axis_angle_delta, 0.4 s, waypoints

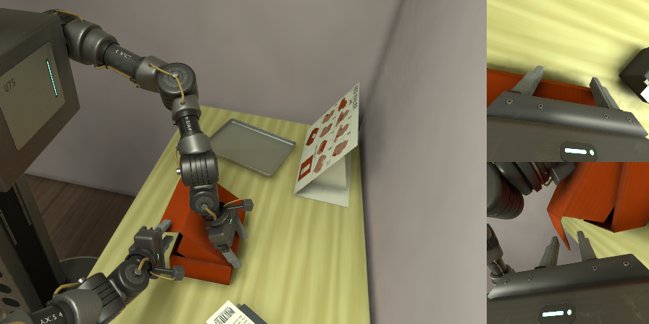R 455 -99 159, 13 94 -31, 14 -33 -93, 36. L 643 -58 80, 50 -3 -87, -5 -100 0, 90. Base. Camera 661 -691 917, -4 77 -64, 99 12 8

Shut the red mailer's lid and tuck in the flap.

right position: 0.5 -1.7 -2.5; rotation: -0.94 -0.25 -0.23 12.8; gripper: 7.6
left position: 0.0 0.0 -0.1; rotation: 0.15 -0.99 0.06 0.4
base: 0.0 0.0 0.0
